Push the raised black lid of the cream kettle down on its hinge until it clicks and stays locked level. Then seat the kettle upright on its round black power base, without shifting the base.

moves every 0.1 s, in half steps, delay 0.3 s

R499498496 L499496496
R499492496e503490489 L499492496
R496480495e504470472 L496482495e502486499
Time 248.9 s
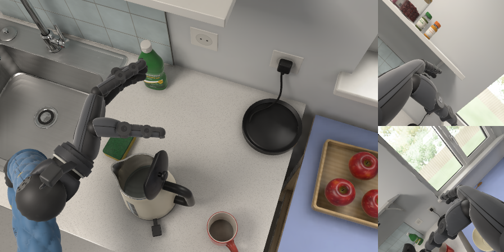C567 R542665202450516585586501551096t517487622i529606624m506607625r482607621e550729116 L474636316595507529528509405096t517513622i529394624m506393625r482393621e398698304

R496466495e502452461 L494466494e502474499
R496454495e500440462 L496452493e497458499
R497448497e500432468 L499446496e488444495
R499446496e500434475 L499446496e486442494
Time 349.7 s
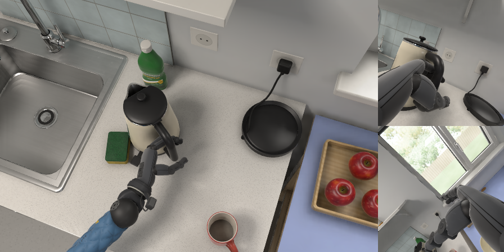C567 R543639202450516585586501551096t517487622i529606624m506607625r482607621e549687093 L479747332581542541529531410035t517478623i526427624m506426624r485428621e392745236

L499492504503500501500t502474492i499518496m500506498r500503500
Lt504468487i498520494m500510497
Lt503478490
Lt500488495i499508498m500506499r500505500
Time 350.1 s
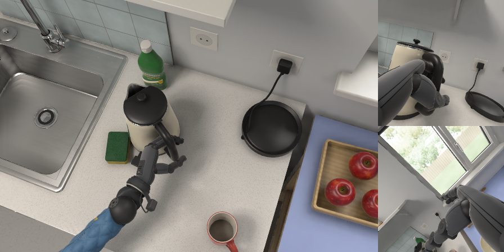C567 R543639202450516585586501551096t517487622i529606624m506607625r482607621e549687093 L478748333579546540521541411027t517473623i526430624m506430624r486432621e390744238

Lt499490497r501506499
Lt500484493i499510498m500503500r500503500
Lt500482491i499511497m500502499
Lt501479490i499514496m500505499r500502500
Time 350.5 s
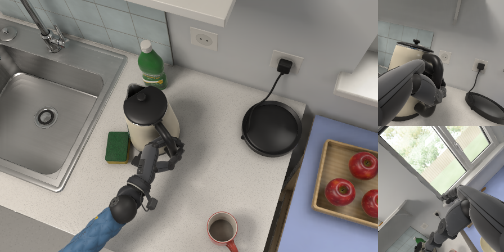C567 R543639202450516585586501551096t517487622i529606624m506607625r482607621e549687093 L479748334579545541522541411000t520456618i525442621m506440622r486436621e390744239

Lr500503500
Lt500478490
Lt500478489
hold
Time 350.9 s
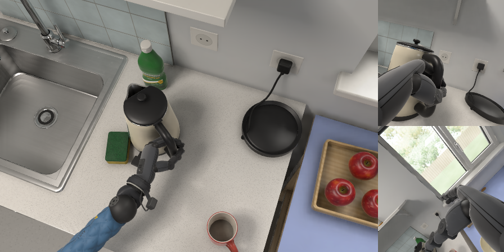C567 R543639202450516585586501551096t517487622i529606624m506607625r482607621e549687093 L479748334580545540522540411000t520457619i525443622m506444621r486439621e390744239

L499490498505502503500
L499480498507504502500
L504464499508506499500
L506444500512508498500e483484531
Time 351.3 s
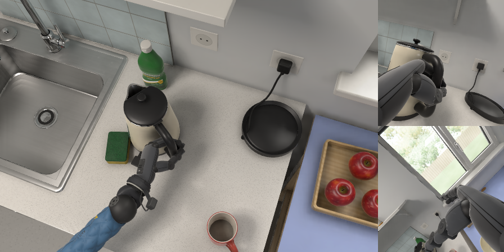C567 R543639202450516585586501551096t517487622i529606623m506607625r482607621e549687093 L479748333580545540522540411000t519457619i524443622m506447621r486442621e390744239

L508436498513510502500
L505434496516510505500
L503446497517506507500
L501466497513504508500t496476488i499511496
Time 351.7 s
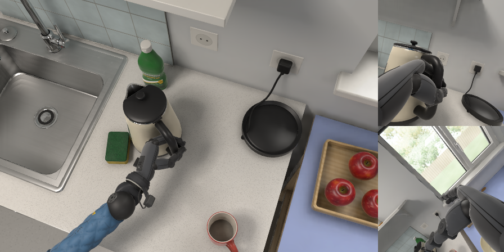C567 R543639202450516585586501551096t517487622i529606623m506607625r482607621e549687093 L480743334583542537519540411000t522459620i524443622m506447621r486442621e387742243

L499482496
hold
L496488495511500507500
hold
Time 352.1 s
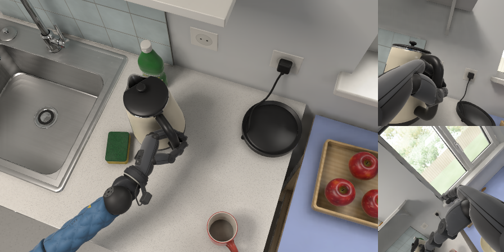C567 R542639202450516585586501551096t517487622i529606624m506607625r482607621e549687093 L481734334585541535515545412000t522459620i524444622m506447621r486442621e384738249

Lt495476488i499510497
L497490497509500510500
hold
L501490496
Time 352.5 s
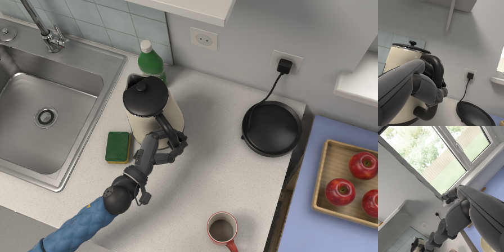C567 R542639202450516585586501551096t517487622i529606624m506607625r482607621e549687093 L481734334585540535514546412000t522459620i524444621m506447621r486442621e383738248

L508490493509502508500
L520490491509504508500
L536488488509508508500
L551488484507510508500
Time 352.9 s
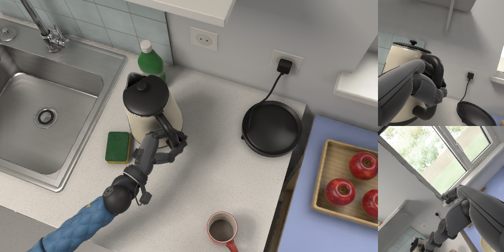C567 R542639202450516585586501551096t517487622i529606623m506607625r482607621e549687093 L481734334584541535514546412000t520459620i524443622m506447621r486442621e383738249

L565488481506512506500t495476488
L577486479506514506500e541500544
L584484480506516506500e545496549
L586484479506516506500e547492550
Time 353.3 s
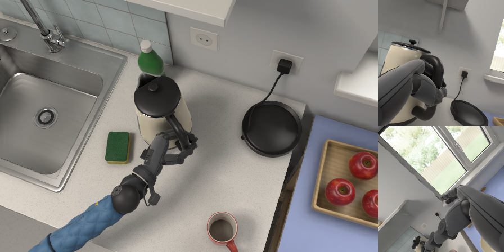C567 R542639202450516585586501551096t517487622i529606624m506607625r482607621e549687093 L490733332586542531509546412000t520459620i524443622m506447621r486442621e387738253

L585486477504516507500e551490549
L585486477504516507500e554490546
L585486477506516506500e560488542
L586486479508516506500e561486539
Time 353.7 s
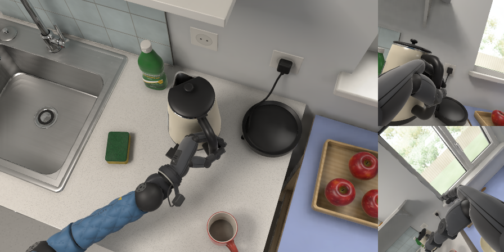C567 R543639202450516585586501551096t517487622i529606624m506607625r482607621e549687093 L509732328589541520500544410000t518458620i524443622m506447621r486442621e398739261

L584486481508514506500e564486536
L579486485508512506500e565484532
L576486488508512504500e565484525
L572488489509510503500e567484520
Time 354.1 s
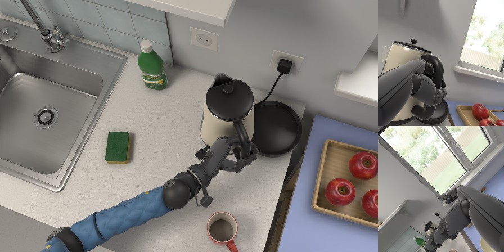C567 R543639202450516585586501551096t517487622i529606624m506607625r482607621e549687093 L529732323590542508488542410000t518458620i524443622m506447621r486442621e411737269

L570490490510510505500e568482514
L565492494510508505500e566480510
L559496500509506503500e561480508
L545504504e552484504
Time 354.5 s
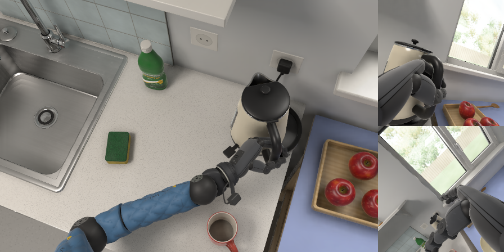C567 R543639202450516585586501551096t517487622i529606624m506607625r482607621e549687093 L547732321590543500480541411000t518458620i524443622m506447621r486442621e426735274

L528508510511502503500e540490500
L512508513511502503500e529494499
L505504509e520496498
L501498502e514496498
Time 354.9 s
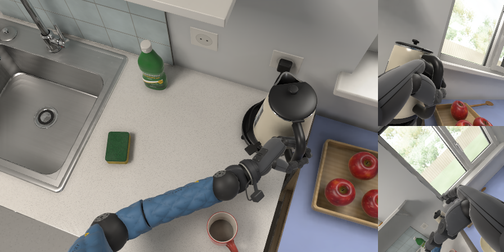C567 R543639202450516585586501551096t517487622i529606623m506607625r482607621e549687093 L560734322590543495476540412000t518458620i524443622m506447621r486442621e438731275

Le510498497
Le508500498
Le506500500
Le506498500
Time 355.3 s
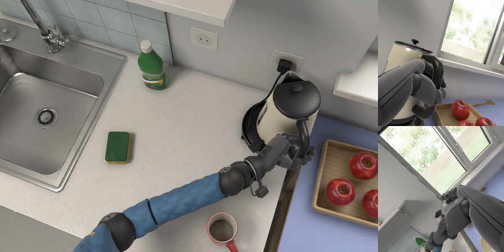C567 R543639202450516585586501551096t517487622i529606624m506607625r482607621e549687093 L563737324590543494475540412000t518458620i524443622m506447621r486442621e442730275

L495488497511500501500e506498500
L495488497513500500500e506498500
Le506498500
hold
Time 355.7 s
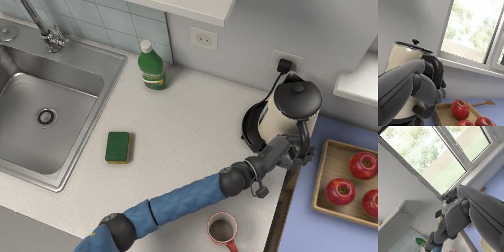C567 R543639202450516585586501551096t517487622i529606624m506607625r482607621e549687093 L563738324590543494475540412000t518458620i524443622m506447621r486442621e442730275

L497494497
L495498497
L491502499
L487504500511500501500
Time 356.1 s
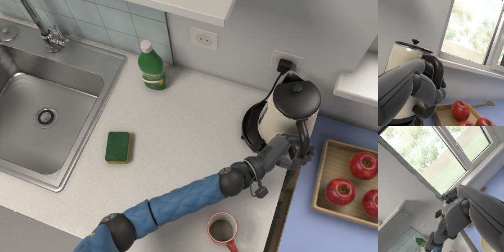C567 R543639202450516585586501551096t517487622i529606624m506607625r482607621e549687093 L563737324591542495476541412000t518458620i524443622m506447621r486442621e442730275

L484500503t497476487i500510497
L482494504
L481488506
L480488504
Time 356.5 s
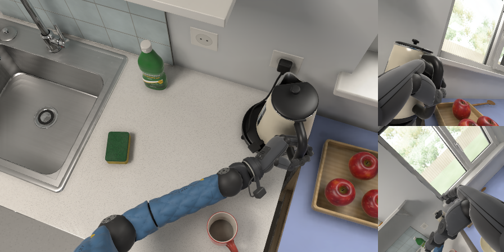C567 R543639202450516585586501551096t517487622i529606624m506607625r482607621e549687093 L562740325591542495476541412000t518458620i524443622m506447621r486442621e441731274

L482490504
L488490502
L491488499
hold
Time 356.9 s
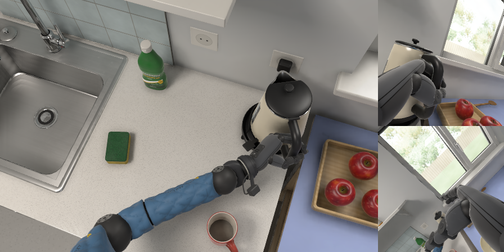C567 R543639202450516585586501551096t517487622i529606624m506607625r482607621e549687093 L558741327591541495476541412000t517458619i524443622m506447621r486442621e439731275

hold
hold
hold
hold
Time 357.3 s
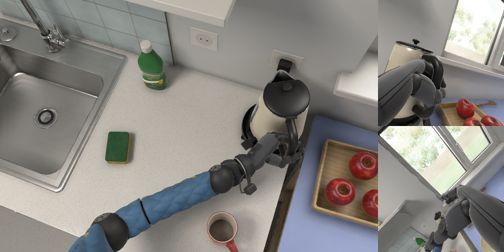C567 R543639202450516585586501551096t517487622i529606623m506607625r482607621e549687093 L557741327591541494476541412000t517458620i524443622m506447621r486442621e437731275

L495486497
hold
hold
hold
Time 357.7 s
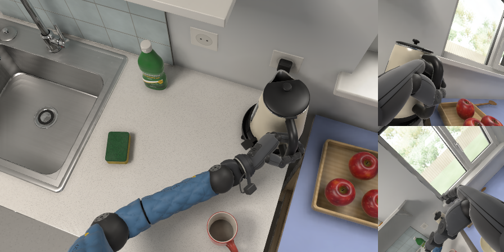C567 R543639202450516585586501551096t517487622i529606624m506607625r482607621e549687093 L557741327591541494476541412000t517458620i524443622m506447621r486442621e437731275

hold
hold
L492490496
L488490495
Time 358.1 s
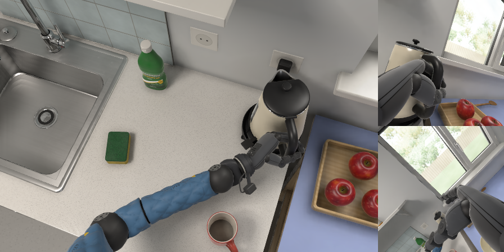C567 R543639202450516585586501551096t517487622i529606623m506607625r482607621e549687093 L557740327591541494476541412000t517458620i524443622m506447621r486442621e437731275

L486492494
L488492495
L491490497512498505500
hold
